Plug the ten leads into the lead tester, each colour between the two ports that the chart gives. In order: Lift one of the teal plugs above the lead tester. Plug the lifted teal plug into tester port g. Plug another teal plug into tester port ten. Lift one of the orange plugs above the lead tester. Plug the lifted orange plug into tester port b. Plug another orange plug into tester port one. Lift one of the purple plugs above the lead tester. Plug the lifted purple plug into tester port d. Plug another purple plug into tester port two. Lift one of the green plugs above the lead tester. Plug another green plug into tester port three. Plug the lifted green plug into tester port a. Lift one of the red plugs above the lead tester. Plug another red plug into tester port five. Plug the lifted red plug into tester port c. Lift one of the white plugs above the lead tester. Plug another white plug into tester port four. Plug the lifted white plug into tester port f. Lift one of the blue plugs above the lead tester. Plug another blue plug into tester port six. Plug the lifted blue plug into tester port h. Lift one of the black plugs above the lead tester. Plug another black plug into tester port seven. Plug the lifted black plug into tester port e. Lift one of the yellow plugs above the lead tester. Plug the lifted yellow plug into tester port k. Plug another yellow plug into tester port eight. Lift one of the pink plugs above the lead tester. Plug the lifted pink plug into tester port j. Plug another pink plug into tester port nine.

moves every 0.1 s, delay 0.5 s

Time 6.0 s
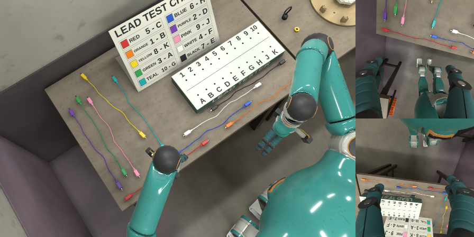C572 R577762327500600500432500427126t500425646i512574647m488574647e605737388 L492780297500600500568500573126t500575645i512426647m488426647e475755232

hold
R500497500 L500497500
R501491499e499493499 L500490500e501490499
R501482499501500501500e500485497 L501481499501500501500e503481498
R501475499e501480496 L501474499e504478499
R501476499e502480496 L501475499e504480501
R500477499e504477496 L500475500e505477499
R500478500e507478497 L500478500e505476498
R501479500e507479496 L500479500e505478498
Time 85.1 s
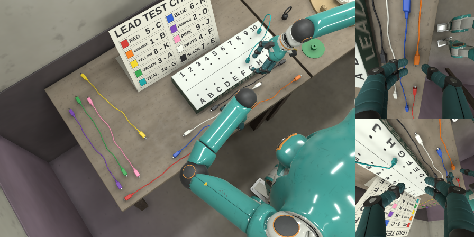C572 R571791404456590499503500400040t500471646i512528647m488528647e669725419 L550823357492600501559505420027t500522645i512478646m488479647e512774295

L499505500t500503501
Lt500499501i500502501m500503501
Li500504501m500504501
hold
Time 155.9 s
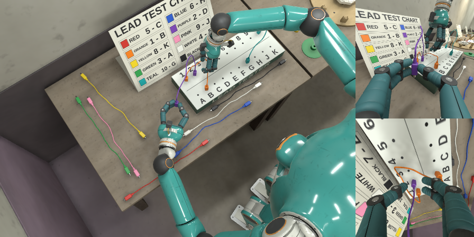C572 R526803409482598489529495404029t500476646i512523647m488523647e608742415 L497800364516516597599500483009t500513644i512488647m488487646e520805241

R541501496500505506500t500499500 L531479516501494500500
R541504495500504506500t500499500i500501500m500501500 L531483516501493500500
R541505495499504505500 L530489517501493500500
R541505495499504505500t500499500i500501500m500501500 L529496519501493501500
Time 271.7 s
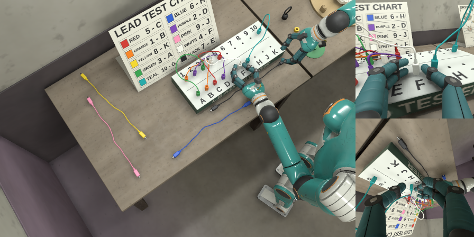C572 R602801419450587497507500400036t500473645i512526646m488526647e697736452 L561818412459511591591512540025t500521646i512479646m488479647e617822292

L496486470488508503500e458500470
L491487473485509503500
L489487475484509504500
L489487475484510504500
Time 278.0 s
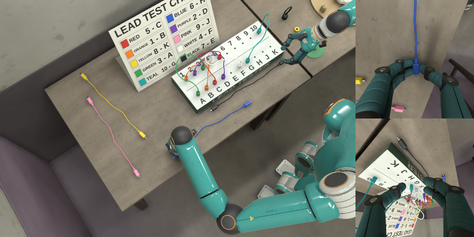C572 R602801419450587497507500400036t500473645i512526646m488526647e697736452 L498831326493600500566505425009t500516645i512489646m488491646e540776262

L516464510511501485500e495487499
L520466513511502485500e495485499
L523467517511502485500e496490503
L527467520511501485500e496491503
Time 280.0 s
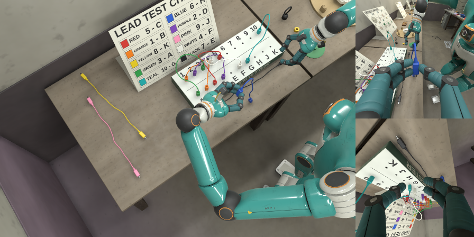C572 R601801417451587495511500401036t500473645i512526646m488526647e696737453 L549763364571541557563500422009t500515645i512489646m488491646e539776273

R494504492501494498500 L514493530503499496500
R496502494500496499500 L513498528502499497500
R498501496500498500500 L512500524502499498500
R499501498500499500500 L509501519
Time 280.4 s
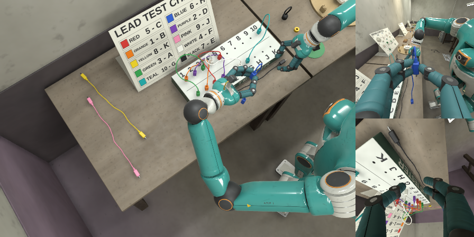C572 R598804412454588490522501402036t500473645i512526646m488526647e688740453 L556748369575526561563500423009t500515645i512489646m488491646e539777281

L507500515501499499500
L504500510501499499500
L503501506
L501500503
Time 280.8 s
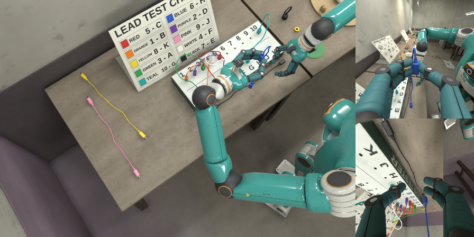C572 R595806407458590485533500406036t500473645i512526646m488526647e683742453 L563743383575517564565500424009t500515645i512489646m488491646e540778291

hold
hold
hold
hold
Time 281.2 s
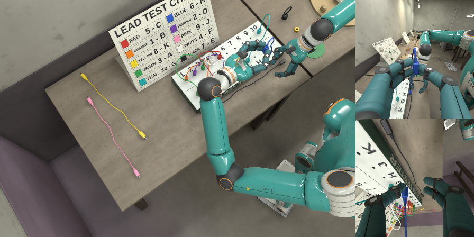C572 R595806407459590485534500406036t500473645i512526646m488526647e682742453 L566743390575514565566500425009t500515645i512489646m488491646e542779295

hold
hold
hold
hold
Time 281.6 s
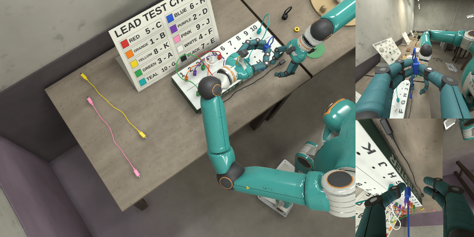C572 R595806407459590485534500406036t500473645i512526646m488526647e682742453 L566743391575514565566500425009t500515645i512489646m488491646e542779296

hold
hold
hold
hold
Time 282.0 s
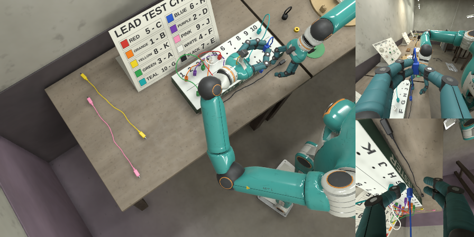C572 R595806407459590485534500406036t500473645i512526646m488526647e682742453 L566743391575514565566500425009t500515645i512489646m488491646e542779296

hold
hold
hold
hold
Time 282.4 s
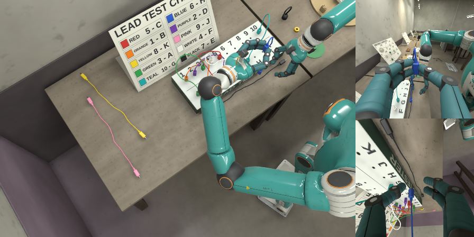C572 R595806407459590485534500406036t500473645i512526646m488526647e682742453 L566743391575514565566500425009t500515645i512489646m488491646e542779296

hold
hold
hold
hold
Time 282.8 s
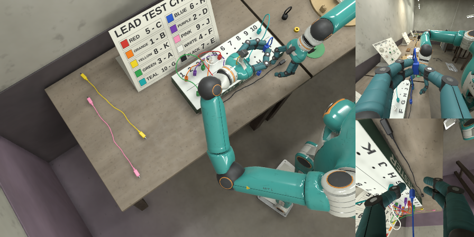C572 R595806407459590485534500406036t500473645i512526646m488526647e682742453 L566743391575514565566500425009t500515645i512489646m488491646e542779296

hold
hold
hold
hold
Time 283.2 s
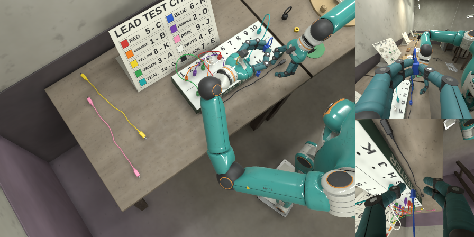C572 R595806407459590485534500406036t500473645i512526646m488526647e682742453 L566743391575514565566500425009t500515645i512489646m488491646e542779296

hold
hold
hold
hold
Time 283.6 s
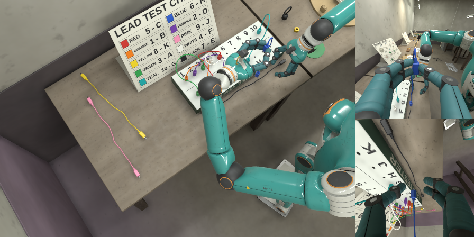C572 R595806407459590485534500406036t500473645i512526646m488526647e682742453 L566743391575514565566500425009t500515645i512489646m488491646e542779296

hold
hold
hold
hold
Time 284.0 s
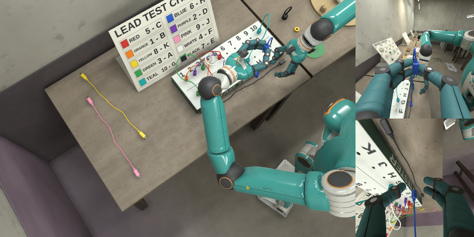C572 R595806407459590485534500406036t500473645i512526646m488526647e682742453 L566743391575514565566500425009t500515645i512489646m488491646e542779296

hold
hold
hold
hold
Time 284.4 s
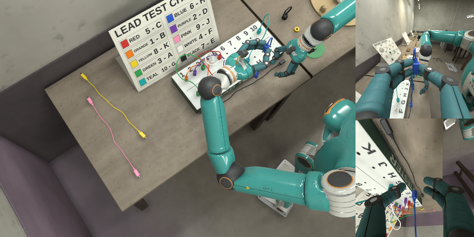C572 R595806407459590485534500406036t500473645i512526646m488526647e682742453 L566743391575514565566500425009t500515645i512489646m488491646e542779296

hold
hold
hold
R497500500500499499500
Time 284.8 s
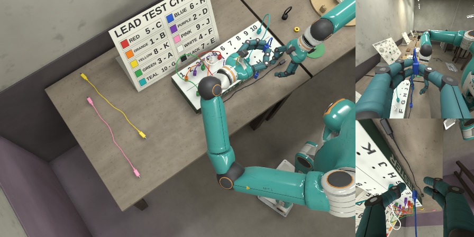C572 R595806407459590485534500406036t500473645i512526646m488526647e682742453 L566743391575514565566500425009t500515645i512489646m488491646e542779296

R494501500500498498500t500501500i500499500m500499500
R489502499501496497500
R485503498501494496500
R480504498501492496500e473500497
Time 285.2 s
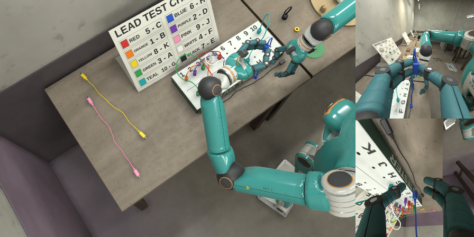C572 R595806407459590485534500406036t500473645i512526646m488526647e682742453 L566743391575514565566500425009t500515645i512489646m488491646e542779296

R477504498501492495500t500503500i500497500m500497500
R476504495500493496500t500504499m500497499
R477504491500495497500t500503500m500497500
R479504490t500503500i500498500m500498500
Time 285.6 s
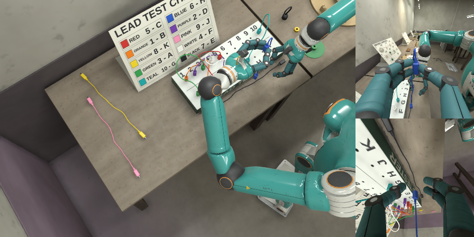C572 R592807407461591484537500407035t500474645i512526646m488525647e679742453 L566743391575514565566500425009t500515645i512489646m488491646e542779296

R482503491t500507498i500495499m500495499
R488502494t500501500i500499500m500499500
R493502497t500506499i500495499m500495499
R497501499t500500501i500499500m500499500
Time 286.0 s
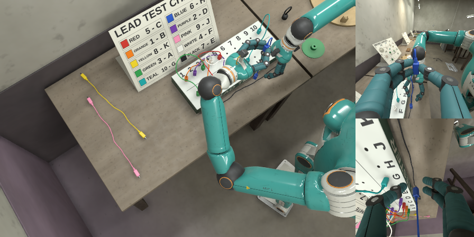C572 R583808405470593481548497412030t500476645i512523646m488523646e666743451 L566743391575514565566500425009t500515645i512489646m488491646e542779296

Rt500498501i500500501m500500501
Rt500498501i500501501
Rt500498501m500500501
Rt500504500i500496500m500496500
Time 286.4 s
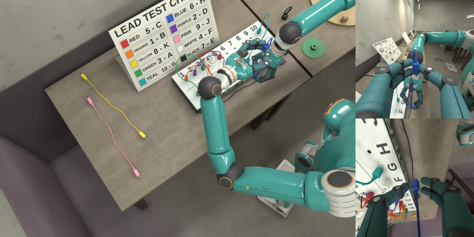C572 R575810401471594480549497413022t500481644i512520646m488520646e657745448 L566743391575514565566500425009t500515645i512489646m488491646e542779296

Rt500505500i500495500m500494500
Rt500505500i500495500m500494500
Rt500505500i500495500m500494500
Rt500505500i500495500m500494500
Rt500505500i500494500m500494500
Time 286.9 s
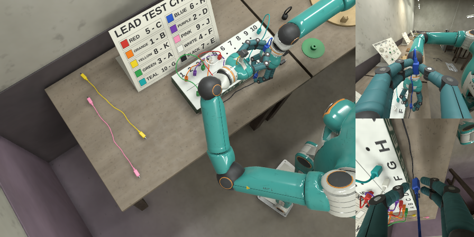C572 R575810401471594481549497413022t500480645i512520647m488520647e657746448 L566743391575514565566500425009t500515645i512489646m488491646e542779296

Rt500499500i500499500m500494500
Rt500499499i500500499m500494499
Rt500508497i500493497m500496498
Rt500515494i500489496m500494497
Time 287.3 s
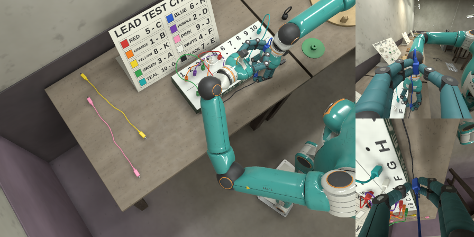C572 R575810401471594481549497413011t500486646i512514647m488513647e657746448 L566743391575514565566500425009t500515645i512489646m488491646e542779296

Ri500489496m500496497
Ri500488495m500496497
Ri500486495m500495498
Ri500486494 L500501500t500486494i500513494
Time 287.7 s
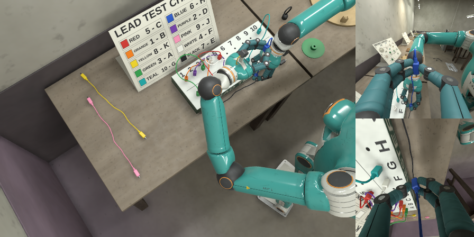C572 R575810401471594481549497413007t500486646i512513648m488508647e657746448 L566743391575514565566500425009t500515645i512489646m488491646e542779296

R499497501t500511495i500485494m500495498 L500502500500499500500
R498494502 L499505499500497500500
R495488506500501499500t500512495 L496509498500493500500
R493483509500502497500 L494514497500490500500t500491497i500509496m500508497
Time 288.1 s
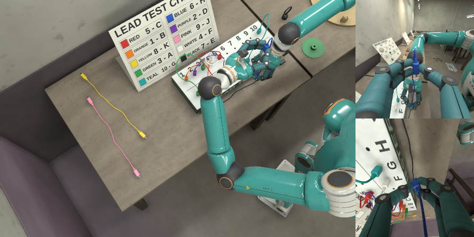C572 R575810401471594481549497413002t500490645i512513647m488506645e657746448 L566743391575514565566500425009t500515645i512489646m488491646e542779296

R491479511500502497500i500484494 L494518497500488500500
R490478511500501497500t500512494i500484493 L494521497500487500500
R488481514500501497500t500513494m500495498 L494521497500486500500t500490496
R485486517500502497500 L494521497500486500500
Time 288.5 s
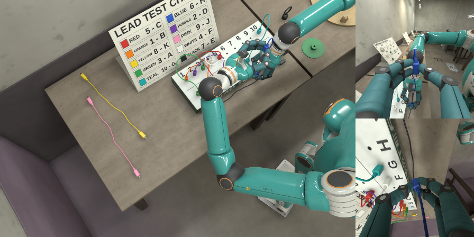C572 R574809401471594481549497413002t500490645i512513647m488505646e657745448 L566744391573514567567500426009t500516645i512490646m488491646e542780295

R483491520500502496500i500483493 L494521498500486500500
R482495521499502496500m500494497 L493521498499486500500
R482497522500502497500t500514493i500482492e484496492 L493521497499486500500
R482497522500502497500e483496491 L494521497500485500500
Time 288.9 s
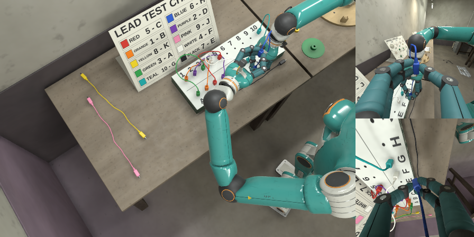C572 R571802405474595481547495412002t500490645i512513647m488505646e654741447 L563750390563514577577500437009t500516645i512490646m488491647e544786286

R483497522500502497500e482498490 L494520497500485500500
R483497523500502497500e480499488 L494522497500486500500
R482497524500502497500e478498485 L494525497500486500500
R482499523500502497500e475499483 L494529498500486500500
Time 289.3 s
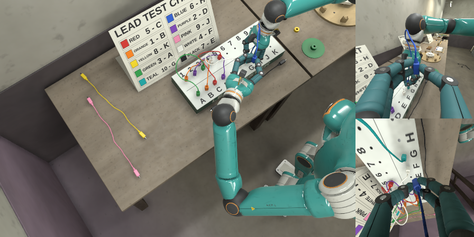C572 R564796414479596481544492411001t500491645i512513647m488505645e648739444 L560760389543515589590500457009t500516645i512490646m488491647e548792276

R485505518501502497500 L495533498500486500500
R489512513501502498500 L495536497500486500500
R494519508 L495536498500486500500
R498525504m500496499 L496535499499486500500
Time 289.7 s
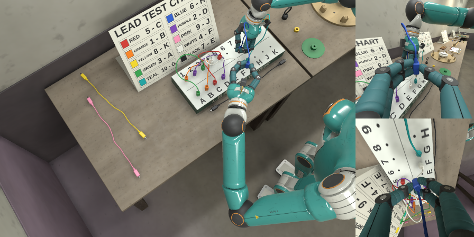C572 R556795423483597481541489410001t500491645i512513647m488505645e640738440 L557769388522515596597500477009t500516645i512490646m488491647e554798267

R499527502 L496533499499486500500
R498523500 L496529499499488500500t500489496i500508497
R499519500 L497524499500491500500
R499514500 L498519500500493501500
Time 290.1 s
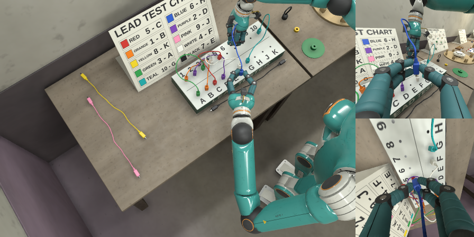C572 R550796431487597481539487409001t500491645i512513647m488505645e631739432 L554781387504515599600500496009t500516645i512490646m488491646e566808263

R500510500 L498513500500495500500
R500506500 L499508500500496500500
L499504500
hold
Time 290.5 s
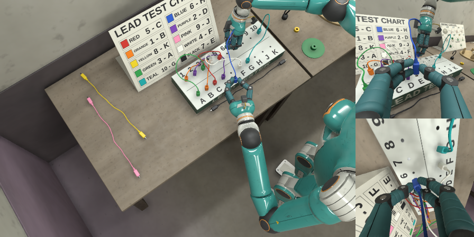C572 R549808432487597481538488408001t500491645i512513647m488505646e630745431 L551798386483516597598500518009t500516645i512490646m488491646e584817264

hold
Rt500513494i500481491
R500500500
R500502499499500499500
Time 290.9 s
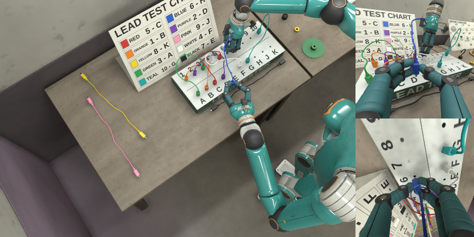C572 R548812432487597482538488408001t500491645i512513647m488505646e629748430 L550803386475515596597500525009t500516645i512490646m488491646e593820266

R500505499498500499500
R499505499
R499504499
hold
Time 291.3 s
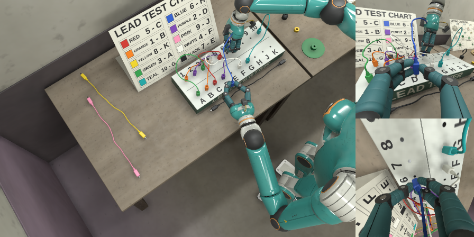C572 R548812432487597482538488408001t500491645i512513647m488505646e629748430 L550804386474515595596500526009t500516645i512490646m488491646e593821266

hold
hold
hold
R501501500
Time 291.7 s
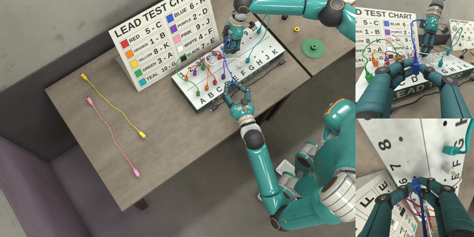C572 R548814432488597480538486409001t500491645i512513647m488505646e628749429 L550804386474515595596500526009t500516645i512490646m488491646e593821266

R501503500
R501504501
R500503501
R500502500
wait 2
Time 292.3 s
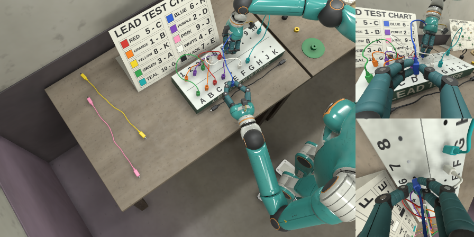C572 R548815432488597480538486409001t500491645i512513647m488505646e628749429 L550804386474515595596500526009t500516645i512490646m488491646e593821266

hold
hold
R500502500
R500504500
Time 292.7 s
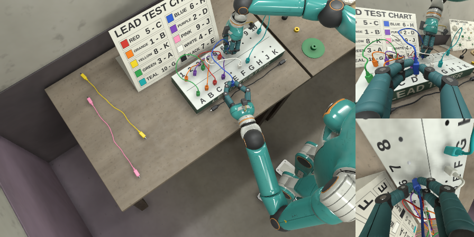C572 R548815432488597480538486409001t500491645i512513647m488505646e628750429 L550804386474515595596500526009t500516645i512490646m488491646e593821266

R500505500
R500506500
R500507499
R500507499
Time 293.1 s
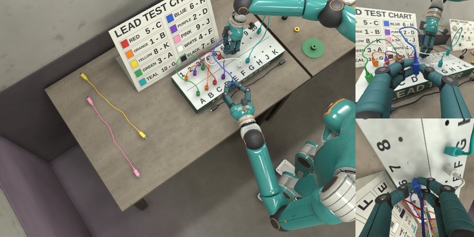C572 R548816432488597480538486409001t500491645i512513647m488505646e628750429 L550804386474515595596500526009t500516645i512490646m488491646e593821266

R500508500i500480491m500497499
R501509500
R501509500
R501508500
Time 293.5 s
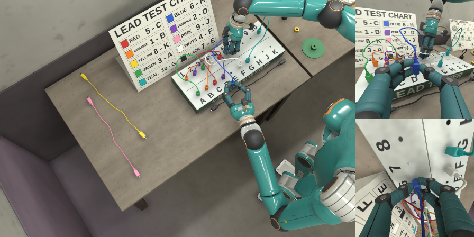C572 R548816432488597480538486408001t500491645i512513647m488504646e628750428 L550804386474515595596500526009t500516645i512490646m488491646e593821266

hold
Ri500481492
hold
R501508499
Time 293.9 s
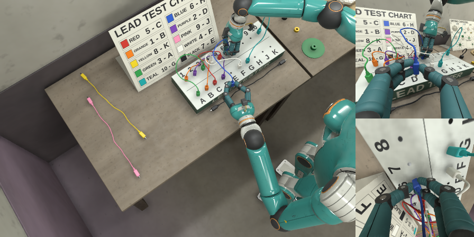C572 R548818432487597480538486408001t500491644i512513647m488504646e628751428 L550804386474515595596500526009t500516645i512490646m488491646e593821266

hold
R501506500 Li500507498
R501503500
R501500500
R501498500i500480490
R501497500
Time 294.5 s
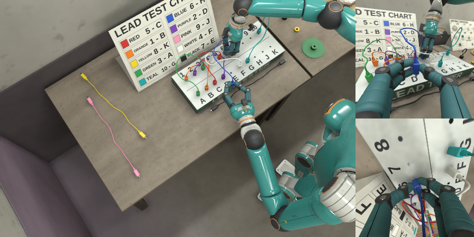C572 R548818432487597480538486408001t500491644i512513647m488504646e628751428 L550804386474515595596500526009t500516645i512490646m488491646e593821266

hold
hold
hold
R501499500
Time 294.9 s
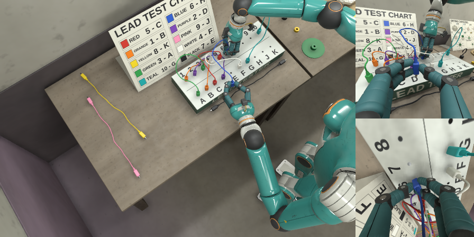C572 R548817432488597480538486409001t500491644i512513647m488505646e628751428 L550804386474516595596500526009t500516645i512489646m488491647e593821266

R501500500t500510496i500485493m500498499
Rt500503499i500495498m500499500
Rt500499500i500501500m500501500
Rt500498500i500502500m500502500
Rt500497500i500503500m500504500
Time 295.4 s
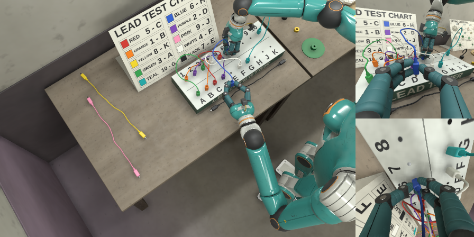C572 R548817432488597480538486408001t500491645i512513647m488504646e628751429 L550804386474515595596500526009t500516645i512489646m488491647e593821266

Rt500496500i500504500m500505500
Rt500489500i500509500m500516500
R500500501i500505500m500518500
Rt500494500m500512500
Rm500504500
R500499500m500499500
R500495500
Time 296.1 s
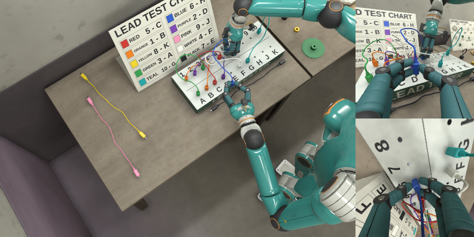C572 R549817432488597480538486409007t500487645i512516647m488507646e628751429 L550804386474515595596500526009t500516645i512489646m488491647e593821266

R501490500 Li500508497
R504481501e505486507
R507474501e508482511
R511469498500499501500
